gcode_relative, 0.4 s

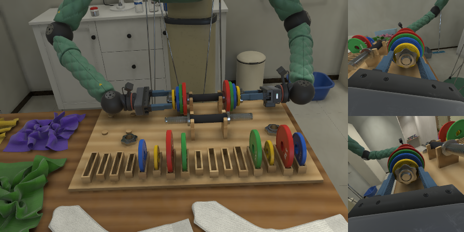R 584 104 75, -28 96 0, 94 28 -17, 64. L 509 361 76, 27 -96 0, -90 -26 -35, 64. Camera 1484 443 613, -79 -29 -54, -30 95 -7

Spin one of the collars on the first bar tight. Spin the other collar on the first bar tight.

T1 G91 G1 X0.0 Y0.0 Z0.0 A16.5 B-43.9 C-6.9 S63.9
T2 G91 G1 X-0.1 Y-0.2 Z0.6 A-16.3 B44.3 C-6.4 S64.2
